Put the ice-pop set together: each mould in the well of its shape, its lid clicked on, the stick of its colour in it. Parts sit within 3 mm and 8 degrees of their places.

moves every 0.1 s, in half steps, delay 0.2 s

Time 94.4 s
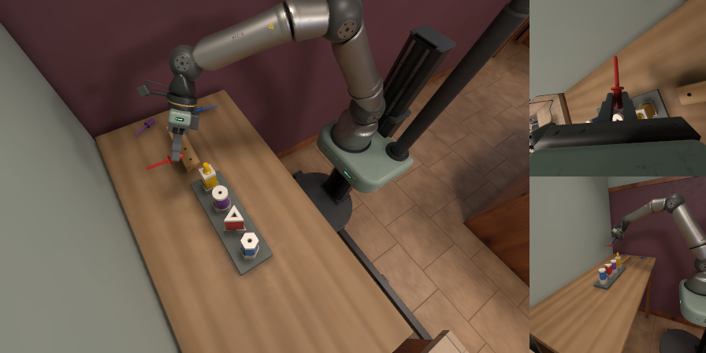C559 R451643348482578440486558580015e547577404

R557498455470556442500
R558496457473554443500
R558496457473554443500
R555498457473556443500
R553498458473556443500
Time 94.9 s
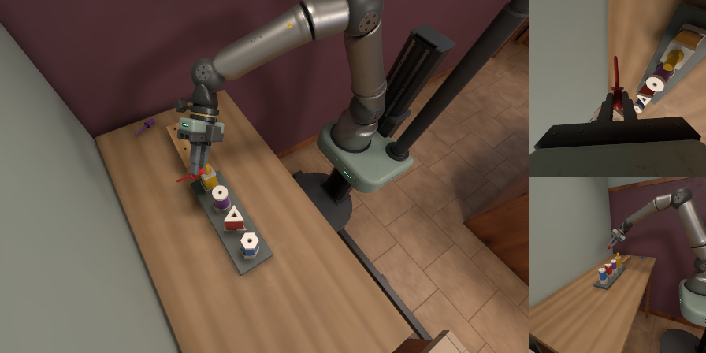C559 R467642336488568427559564549015e556572403

R553500458471554444500
R552500459472552445500
R546502464477546452500
R537504473482538461500
R523510484487526474500
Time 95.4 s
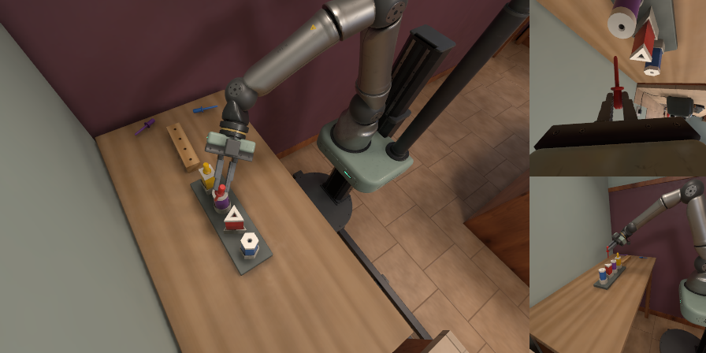C559 R481641325481556419596529498015e567567404

R513512490492514486500
R503508495
R502502499499500498500
hold
hold
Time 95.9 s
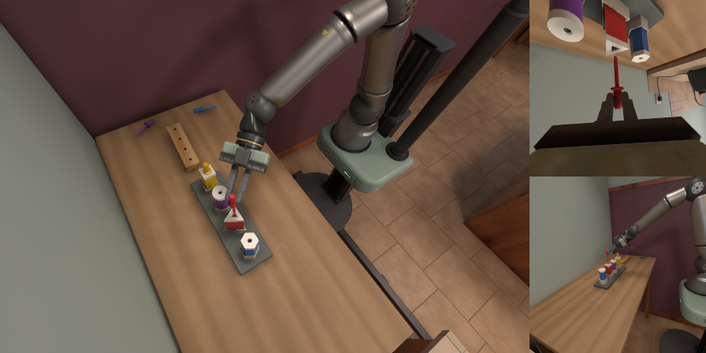C559 R488643319474551418595500470015e571566404

hold
hold
hold
R500498497
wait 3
R498506501
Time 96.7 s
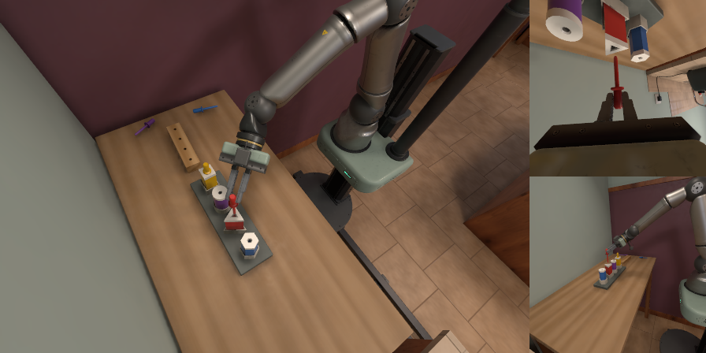C559 R488643319475551418596500471015e571566404

R498512501
R500516500
R500516500501500502500
R500518500
R500520500
R500528500
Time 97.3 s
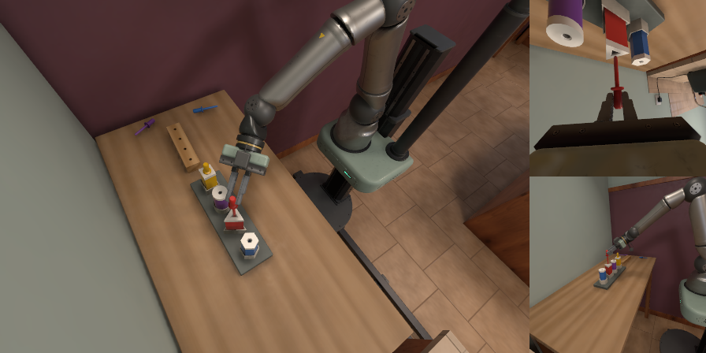C559 R488646319474551418596501471015e570567403

R500540500
R500548500
R500550500
R500538500
R500528500
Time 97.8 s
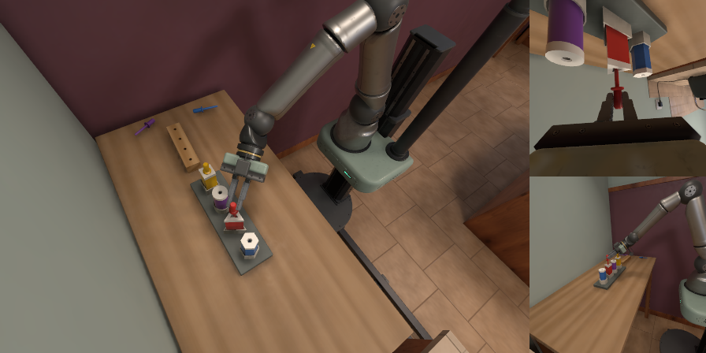C559 R488656319474551418596501471015e565569401

R501518502
R500512500
hold
hold
R500502500502500499515
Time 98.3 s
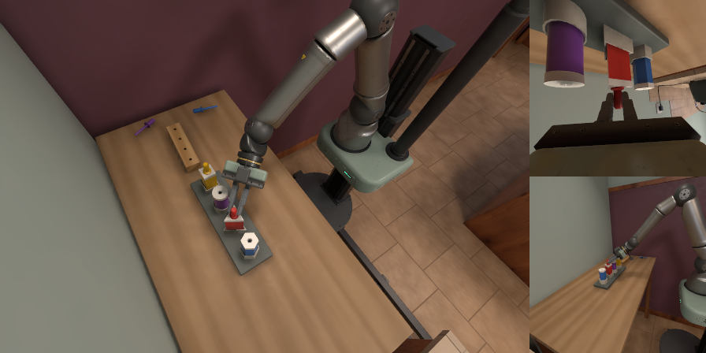C559 R488663319474551418596501471015e561571399

hold
hold
hold
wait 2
R502486506
R504474518501500502500
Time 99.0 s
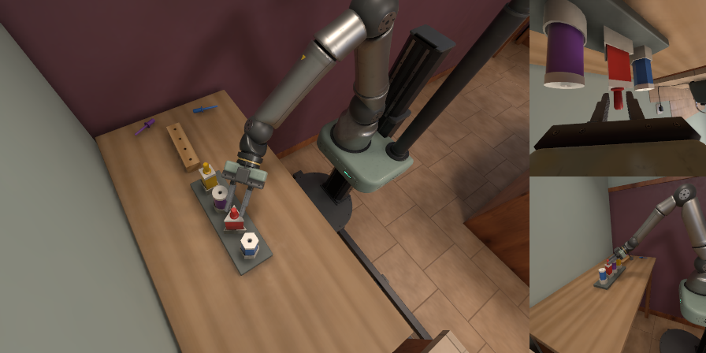C559 R488663319475552418596501471030e561571399

R503468539505496506500
R499474560513488513500
R490494581526478523500
R483516598535470531503
R476528605538466536500
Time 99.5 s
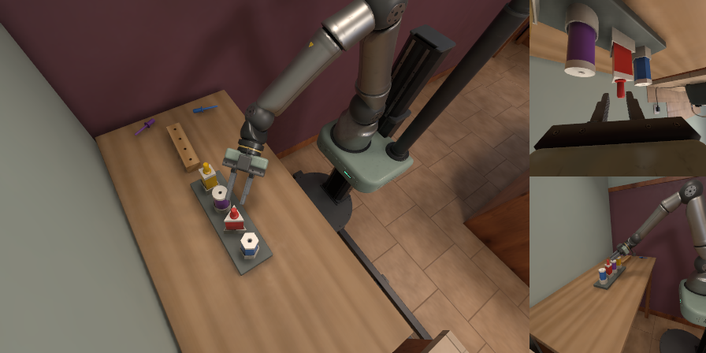C559 R488657327475554420596507475030e567568403

R476530608541464536500
R476530608540466535500
R475530607540466535500
R475530607541466536500
R475528607540466537500
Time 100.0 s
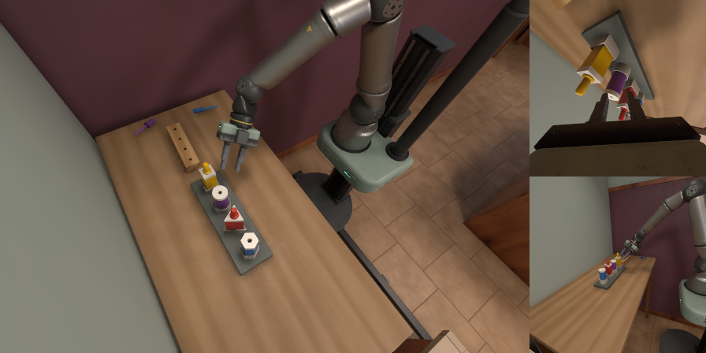C559 R482664356477573436590541514033e567567408

R474526609538466536500
R473526608540466535500
R473526608541466536500
R471526609540466537500
R472524606540466537500
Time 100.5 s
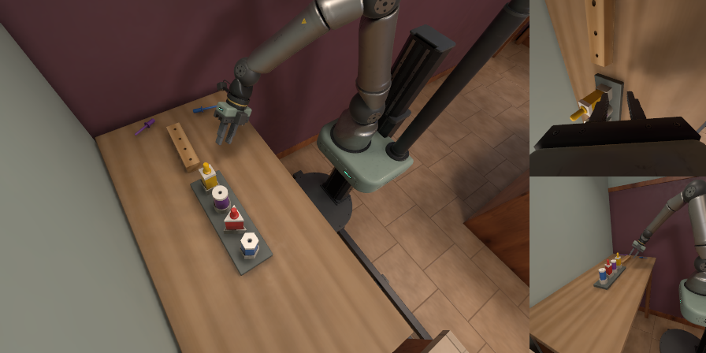C559 R475671387467584457560554559033e566567412

R472524604541466536500e487504536
R474520597539468533500
R475518591534472530500
R476516583531472529500
R479516580529472528500
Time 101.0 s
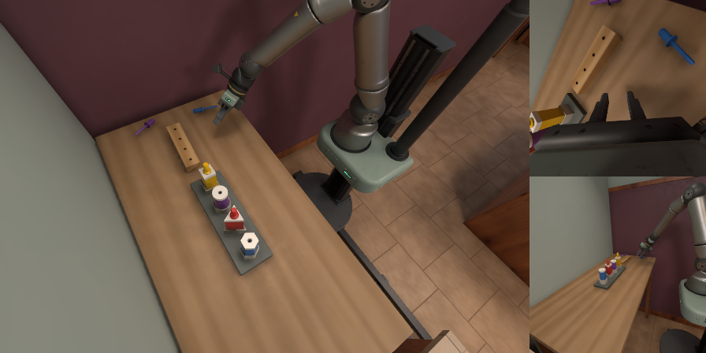C559 R467678416448582475518539590033e562568420

R479516577529474528500e482514545
R480514572529476528500e478514537
R480512569527478525500
R485508552522482518500
R490504533514488512500
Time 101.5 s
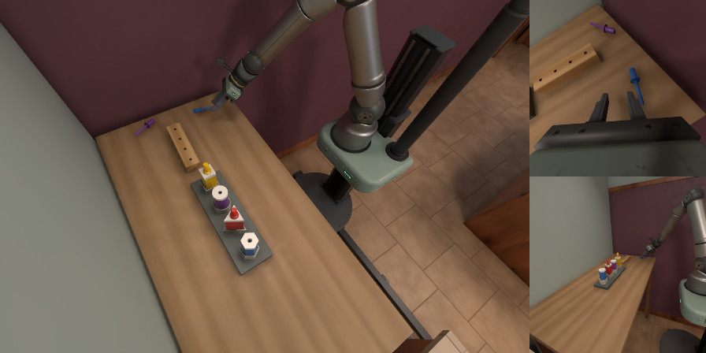C559 R461683438433572482487513598033e556572431

R495500517508494507500
hold
hold
hold
hold
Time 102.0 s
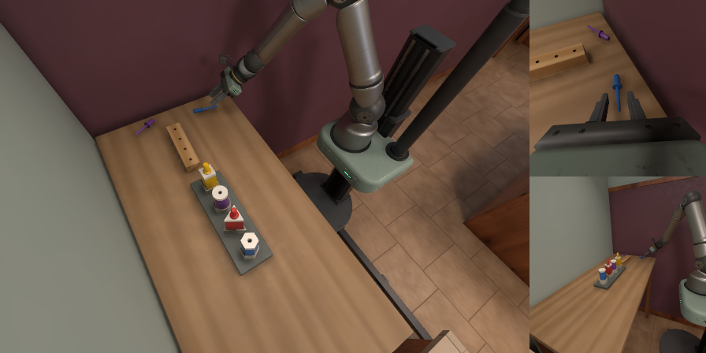C559 R458684446428567483477500597033e553574434

R495508497
R489518496
R482526496
R479528496
R478530495500498500500
R479528493
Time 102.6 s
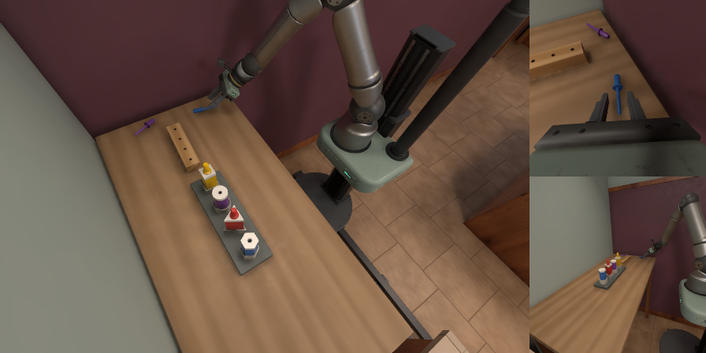C559 R456687446428567483477500597033e549576434

R483522495
R489514499
hold
hold
hold
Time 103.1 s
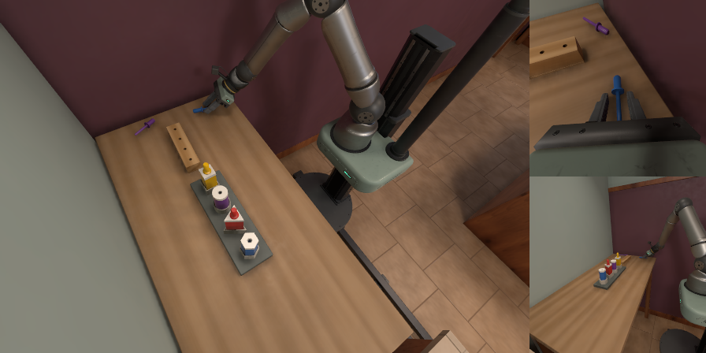C559 R451694444428567482476500597033e542581435

R500500500500500500467
hold
hold
hold
hold
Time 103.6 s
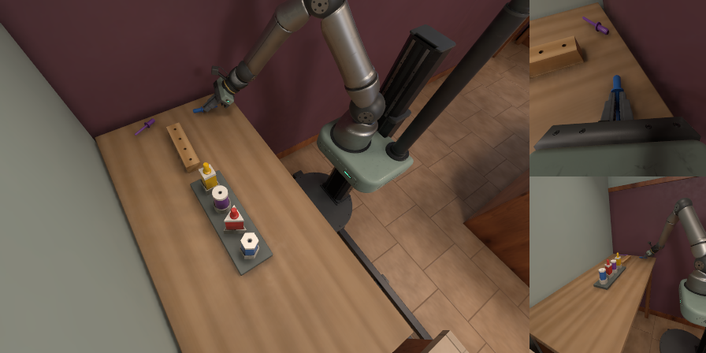C559 R451694444428567482476500597006e542581435

hold
R500488500
R500476497
R505466483500492500500
R509462470500484500500
R514472456500476500500
R516488446500470500500
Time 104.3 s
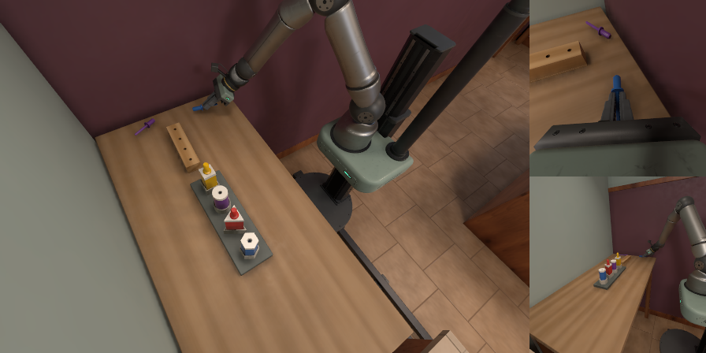C559 R451689443428567481474500597006e545578434

R517498444499470498500
R515502448497472500500
R510510467498482501500
R504514486500492500500
R502508496
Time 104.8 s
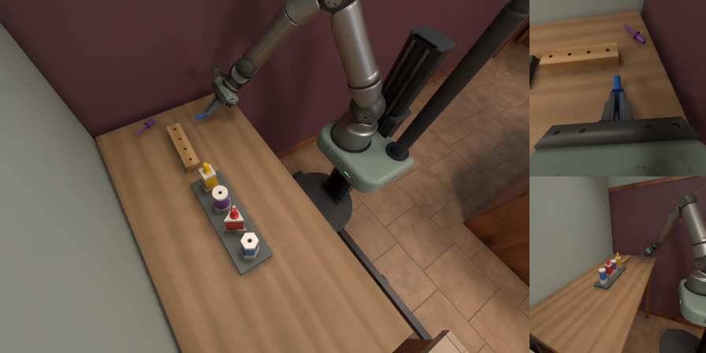C559 R456686429436567463450500587006e548576434

hold
hold
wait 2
R498502501
hold
hold
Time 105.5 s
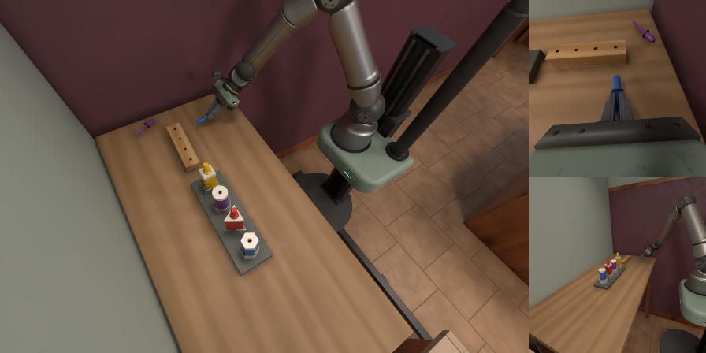C559 R456688427437567461447500585006e547577434

hold
R501510502
R501520502e490510513
R500524500
R500522500
R499518498
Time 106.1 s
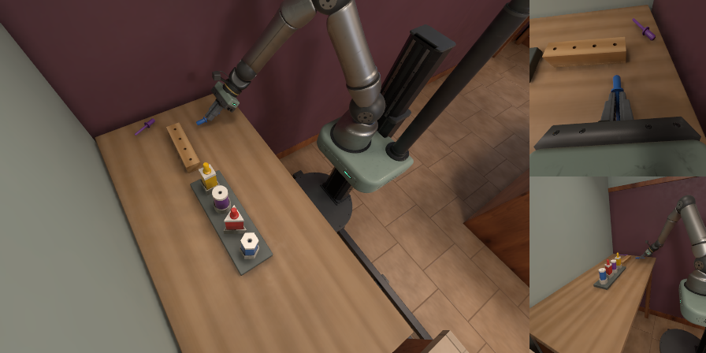C559 R456690428437567461447500585006e545578435

R500510500
R500504500
hold
hold
R500500500500500500517
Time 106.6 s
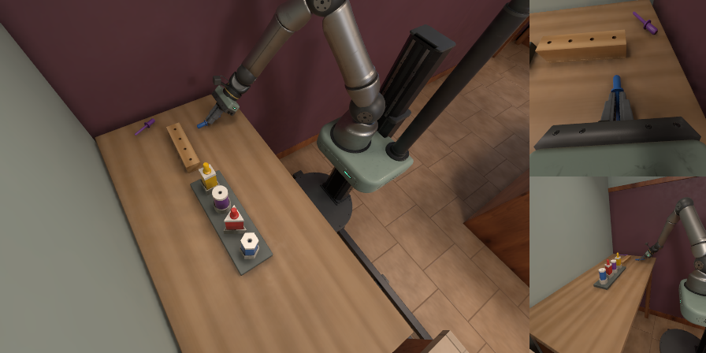C559 R456694427437567461447500585006e543580436

hold
hold
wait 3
R503486500
R504470502502500499500
R504462502505500491500
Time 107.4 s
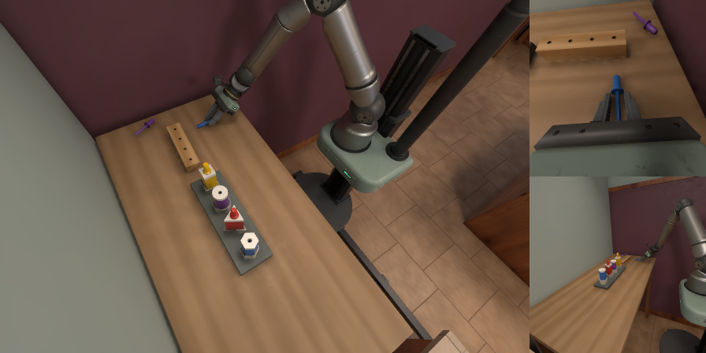C559 R456694427437567460447500585023e543580436

R499464498512498480516
R489480493519498470500e503490442
R484496490525500460500e477504419
R483504488528502455500e463518412
R483504491528502455500
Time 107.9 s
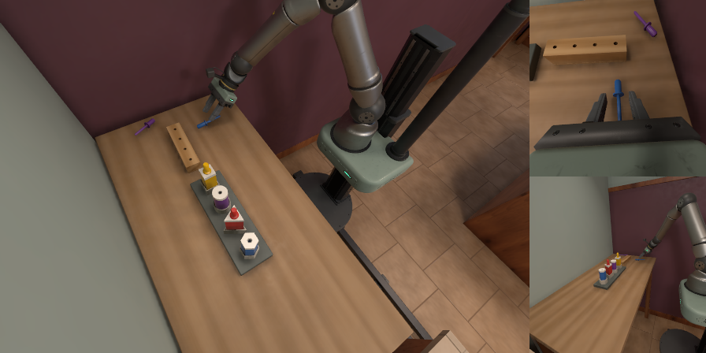C559 R456686427448578466446500584039e548576428

R484506492530500454500
R484504492530500454500e439560413
R485500491530502454500e434576410
R486500488528502455500e434590420
R485500491526500459500e438596437
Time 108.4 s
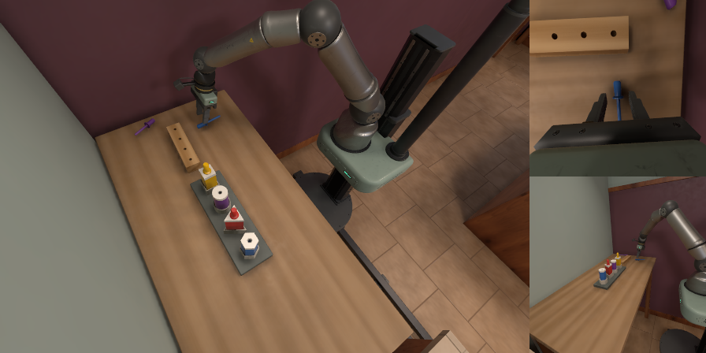C559 R451687425487599491446500584039e535586405

R489498493524500463500e444594455
R492500493516500472500e457576475
R495502497509500483500e474550490
R497500500504500492500
hold
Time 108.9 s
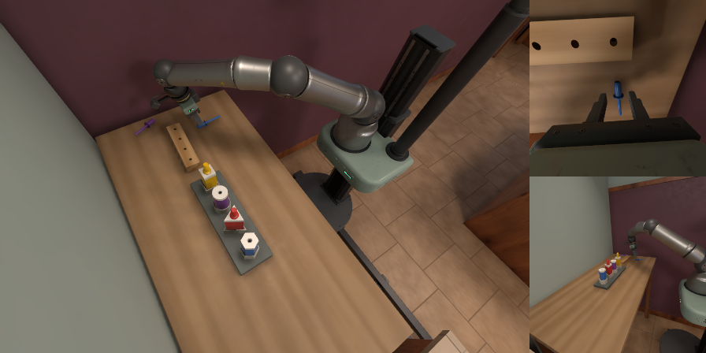C559 R448686422521597514447499585039e519610389

R501502502
hold
hold
R502510503e500510490
R505522503e498518481
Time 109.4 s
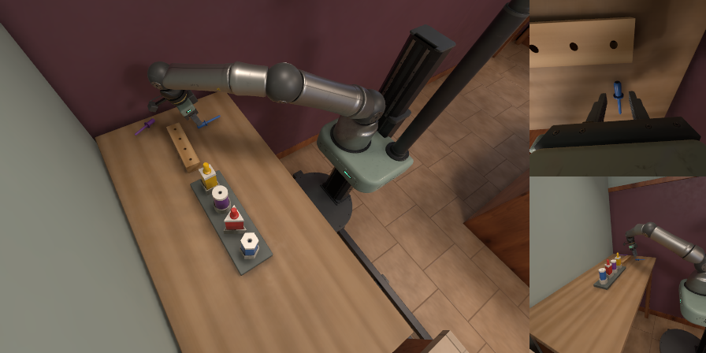C559 R447686422526595517447500585039e518613389

R508534504e497522477
R511538507500502500500e497524477
R509534505e498518484
R507524505e498510491
R505512503
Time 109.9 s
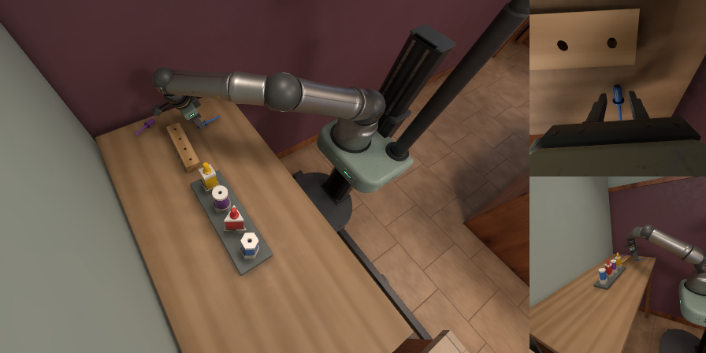C559 R449693423526595516447500585039e517618384

hold
hold
R500500500500500500461
hold
hold
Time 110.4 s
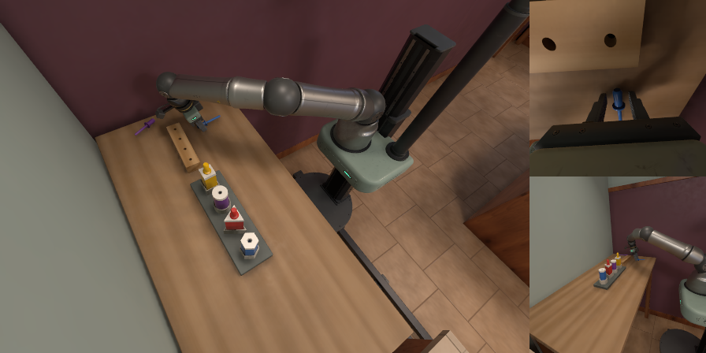C559 R450696424526595516448500585039e517619383

hold
hold
hold
R500484500
R500464497498500501500
R503438485497500505500
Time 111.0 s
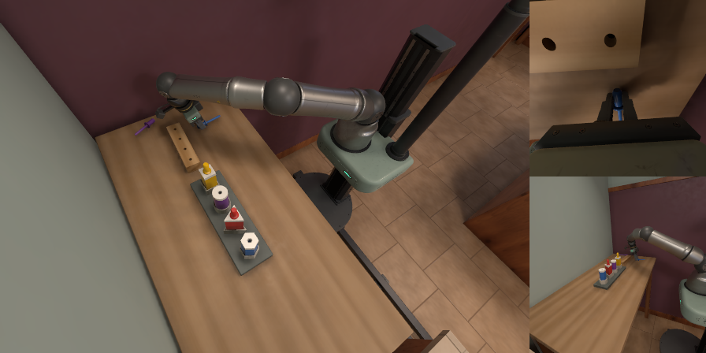C559 R450696424526595516448500585015e517619383

R511418471495500509500
R518410458493500513500
R520408451490500516500
R519408447488500517500
R519408447488500517500
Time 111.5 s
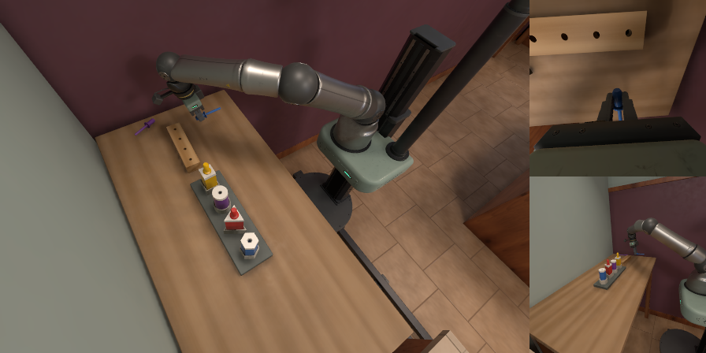C559 R453676416518598511447500585015e525606381

R519408447488500517500
R521410445489500519500
R523418436488500520500
R526430423484500525500
R530452415482500529500
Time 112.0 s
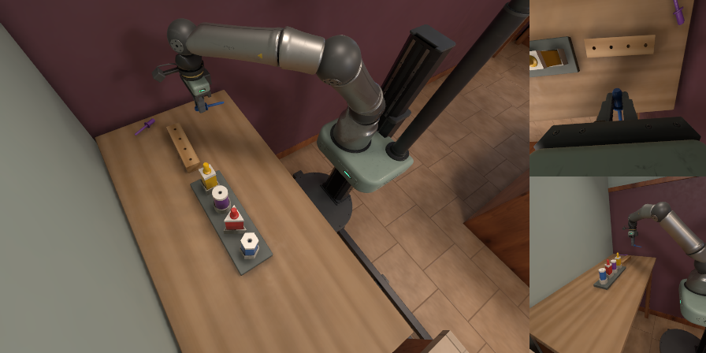C559 R459650401500600500447500585015e544588379

R533470410481500530500
R534486407481498530500
R534494407481498530500
R534496407481500530500
R534496407481500530500e577472536
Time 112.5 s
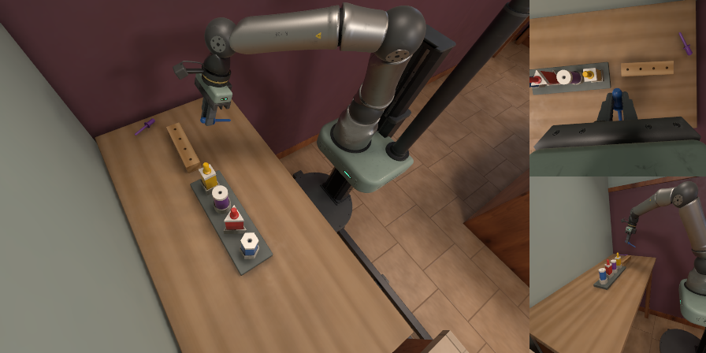C559 R467640379475595484447500585015e571573381

R535494409481500530500e568478541
R537494407481500530500
R535494406479500532500
R535494406480500533500
R535494409482500532500
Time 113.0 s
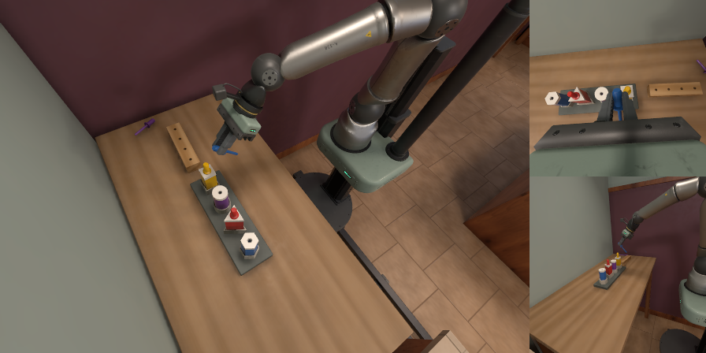C559 R478639351446577466447501585015e591565392

R535496409481498530500
R533498416482500529500
R530498425484500528500e482500504
R535502419482500529500
R537506412481498530500
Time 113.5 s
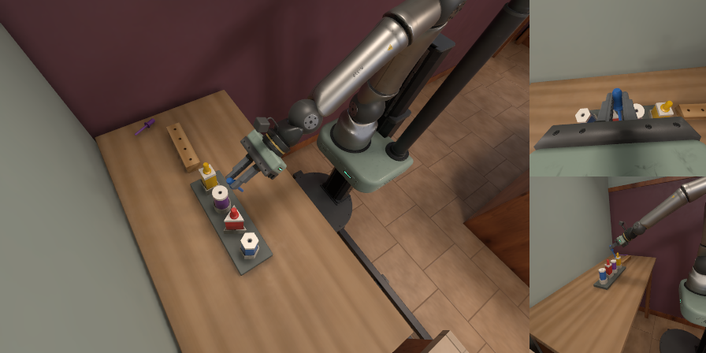C559 R487638326427552455447500585015e594563400

R537510415482498529500
R533512426483500526500
R525512445488500520500
R514514469493500511500
R504510489497500505500
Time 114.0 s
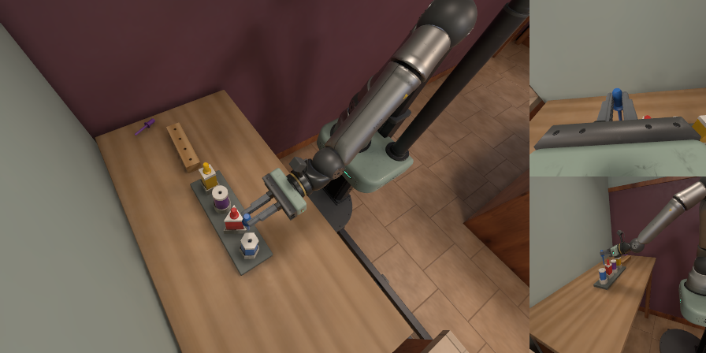C559 R497641304418523448446500584015e594567385

R500504497
hold
hold
hold
R500504500
R500510500
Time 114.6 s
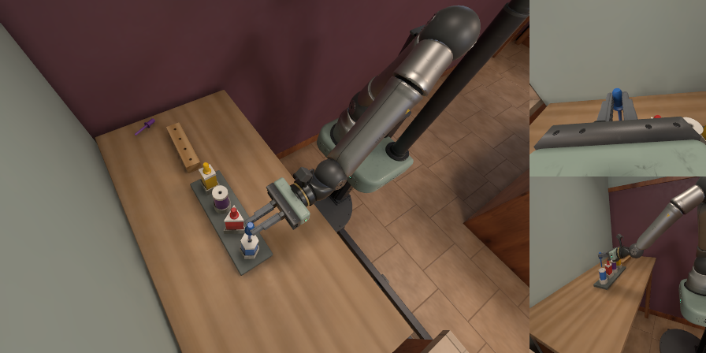C559 R498643302417519447446500584015e595570379

R500512500
R500512500
R500514500
R498516501499500498500
R498520501
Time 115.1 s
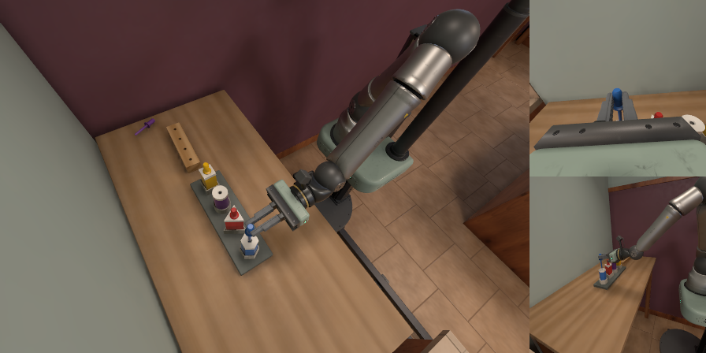C559 R498645302417519447446500584015e595571377

R500524500
R502534499
R500542500e499520463
R498544501e499522460
R500542500e496522465
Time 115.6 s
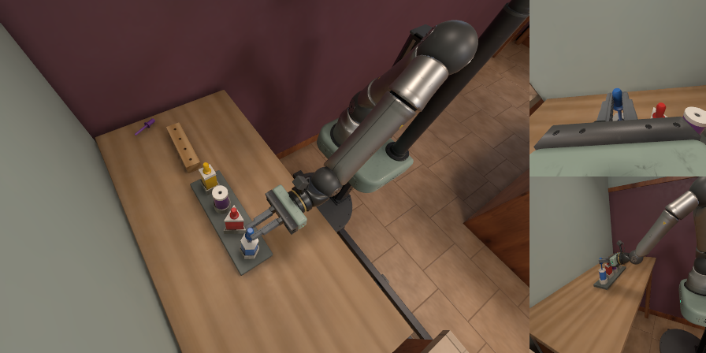C559 R498653302417519447446501584015e594573372

R500532500
R500520500
R501512502
R500508500
R500504500
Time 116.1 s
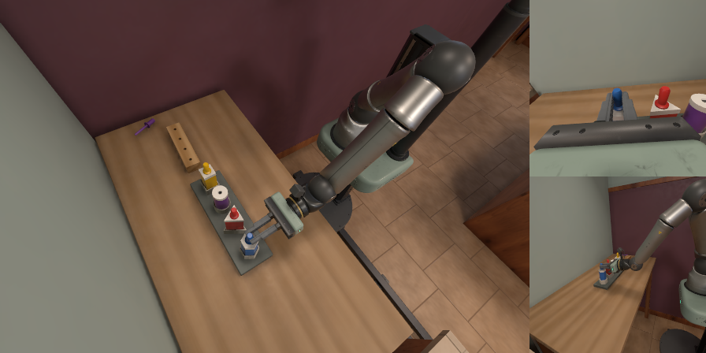C559 R498662302417519447446501584015e593578364

hold
hold
R500502500500500500515
hold
hold
hold
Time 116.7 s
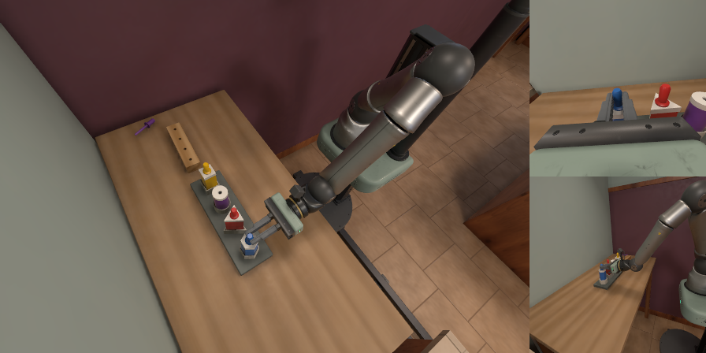C559 R498662302417519447446501584017e592579363

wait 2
R508486504
R516472510
R521458514
R520450512
R510454510
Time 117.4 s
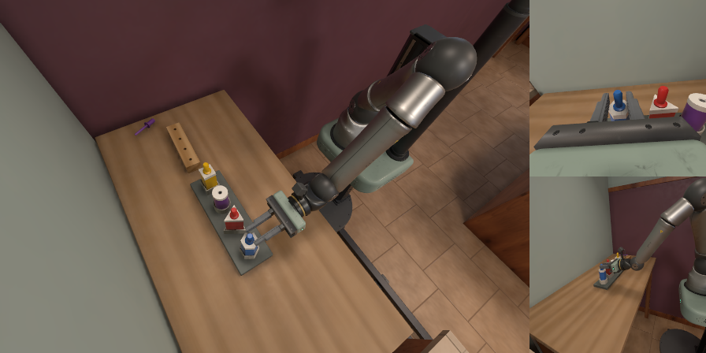C559 R500659303417519447446501584030e594577366

R497464510503500500500
R474472525507498499500
R456476545510496497494
R457486546509496495500
R470496534508498497500
